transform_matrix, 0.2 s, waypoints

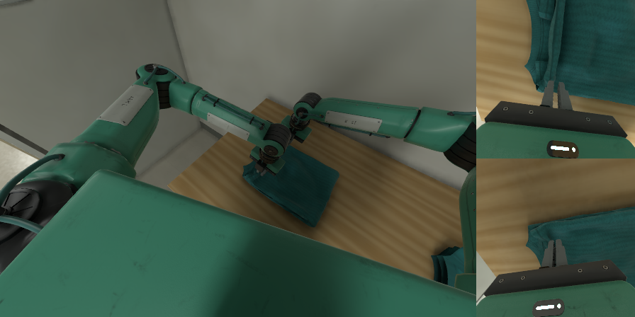R 606 -44 75, 3 8 -100, -38 -92 -9, 3. L 432 28 77, 3 8 -100, -38 -92 -9, 9. Base. Head 18 57. Camera 122 22 632, 51 17 -84, 31 -95 0
right matrix: 0.926 -0.376 0.026 0.606 -0.377 -0.923 0.082 -0.044 -0.006 -0.086 -0.996 0.075; gripper: 0.003
left matrix: 0.923 -0.383 0.033 0.432 -0.384 -0.920 0.080 0.028 -0.001 -0.086 -0.996 0.077; gripper: 0.009
base: 0.000 0.000 0.000
head: 0.319 0.996

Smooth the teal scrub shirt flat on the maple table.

right matrix: 0.926 -0.375 0.036 0.600 -0.377 -0.920 0.104 -0.058 -0.006 -0.109 -0.994 0.061
left matrix: 0.923 -0.383 0.039 0.427 -0.385 -0.918 0.101 0.015 -0.003 -0.108 -0.994 0.063; gripper: 0.010
